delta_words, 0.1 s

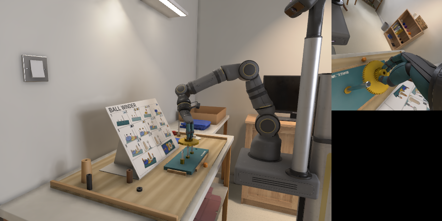R 105 260 945, -1 100 0, 10 0 -100, 20, tips 13 25 104, 20 56 105, 5 58 106. Base. Camera 391, 0 15 99, 100 -1 0

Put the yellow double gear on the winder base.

R left 1 away 1 close 15t502517494i499493498m500491497 B500500500
